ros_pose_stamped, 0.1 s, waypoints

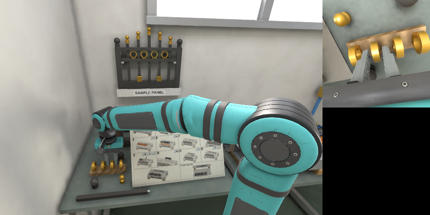R 524 239 56, 0 0 -100, 34 94 0, 24. Base. Camera -70 323 615, 78 -44 -44, -47 -88 3
pose: {position: {x: 0.5240, y: 0.2390, z: 0.0558}, orientation: {x: -0.174, y: -0.985, z: 0.000, w: 0.001}}
gripper: {position: 0.0236}
base: {forward: 0.0000, left: 0.0000, turn_left: 0.000}

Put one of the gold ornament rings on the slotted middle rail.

pose: {position: {x: 0.5241, y: 0.2391, z: 0.0560}, orientation: {x: -0.178, y: -0.984, z: 0.000, w: -0.002}}
gripper: {position: 0.0000}
